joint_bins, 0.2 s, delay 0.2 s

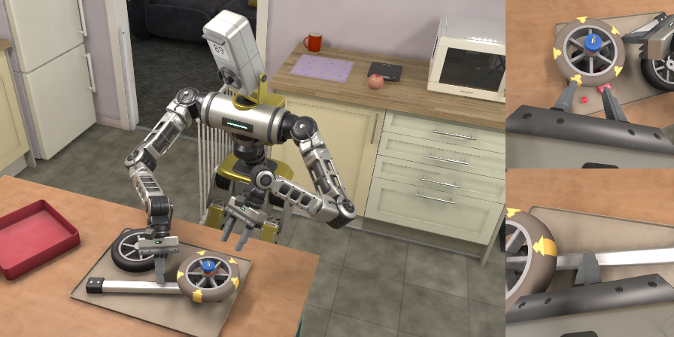R joints 66 10 -63 67 -133 61 19, 636 22 46, 55 35 -76, 54 -84 0, 0. L joints 50 43 -38 122 -129 95 35, 482 171 127, 55 -17 -82, -32 -95 -1, 47. Torso joints 398. Base. Camera 1440 645 1118, -76 -33 -56, -42 91 4

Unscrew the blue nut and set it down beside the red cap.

128 128 128 128 128 128 128 0 143 120 122 107 141 137 100 110 128 128 128 128
